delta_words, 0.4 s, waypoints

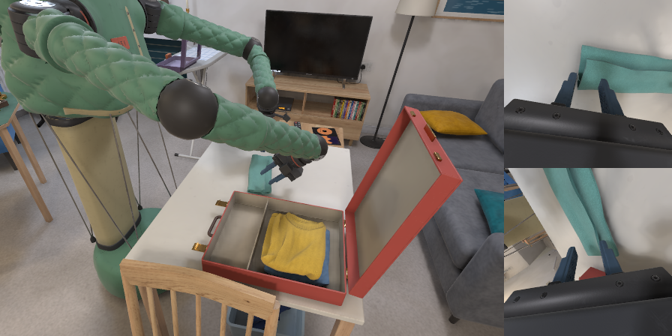R 80 610 835, -68 71 16, 66 70 -27, 38. L 70 602 1036, -2 99 -12, -17 -13 -98, 38. Base. Camera 668, 2 57 82, 100 -3 0

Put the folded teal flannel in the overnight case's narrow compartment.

R left 10 up 16 near 6 tipnear 15 cw 17 tipright 10 L right 0 tipaway 0 B500500500
